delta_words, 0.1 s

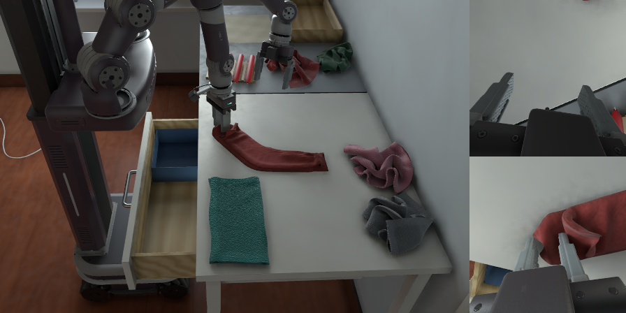R -23 861 1089, 2 100 -3, 58 -4 -82, 32. L 138 779 1225, -13 95 -27, -85 3 52, 94. Base. Camera 1015, 1 67 74, 100 -2 0

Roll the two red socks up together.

R right 1 down 2 close 8 L right 0 close 1
